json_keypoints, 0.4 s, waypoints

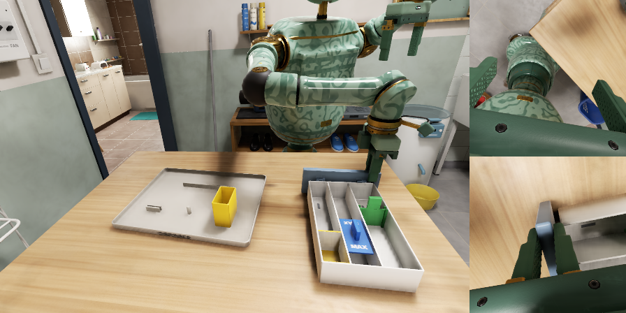R 530 -220 70, -1 -1 -100, 81 -59 0, 15. L 411 -27 333, 0 0 -100, 0 -100 0, 110. Base. Camera 877 -757 424, -81 37 -45, 45 89 -7
{"right": {"points": [531.9, -218.5, 190.2, 516.0, -209.5, 70.3, 544.4, -230.3, 70.2]}, "left": {"points": [411.4, -27.0, 453.1, 411.3, -91.9, 333.1, 411.2, 38.1, 333.2]}, "base": [0.0, 0.0, 0.000]}

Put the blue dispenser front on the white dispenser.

{"right": {"points": [531.8, -218.4, 185.9, 521.9, -213.9, 65.9, 538.0, -225.8, 65.8]}, "left": {"points": [411.1, -27.0, 453.2, 411.1, -91.9, 333.2, 411.0, 38.1, 333.3]}, "base": [0.2, 0.0, 0.000]}
